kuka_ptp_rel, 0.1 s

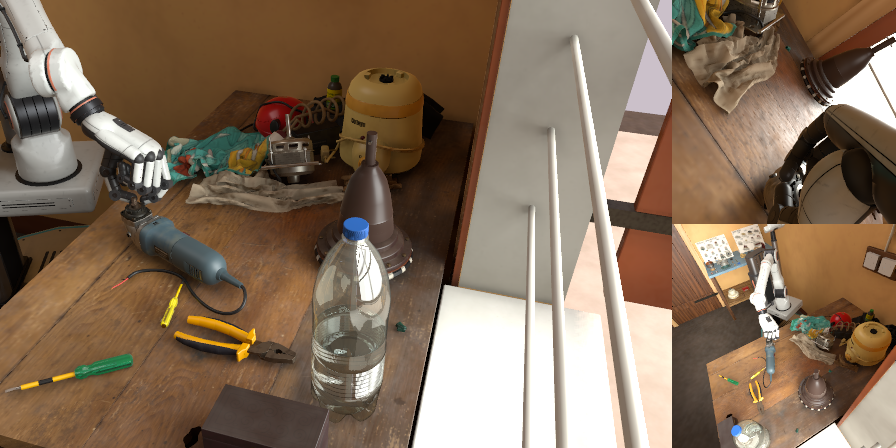R joints 65 2 107 20 47 -92, 374 -487 823, -6 -28 -96, 98 -18 -1, 0, tips 24 54 155, 27 79 157, 9 62 94, -14 59 84, -31 58 76. Torso joints 239. Base. Camera 589 -1586 1511, 14 81 -56, 99 -15 3

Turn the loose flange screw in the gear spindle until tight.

PTP_REL {A1 1.50, A2 1.93, A3 -2.26, A4 0.99, A5 6.00, A6 -8.99}
SET_middle({middle_x 0.0, middle_y 0.0, middle_z 5.1})
SET_ring({ring_x 0.0, ring_y -2.0, ring_z 1.1})
SET_little({little_x 0.2, little_y -1.9, little_z 2.2})
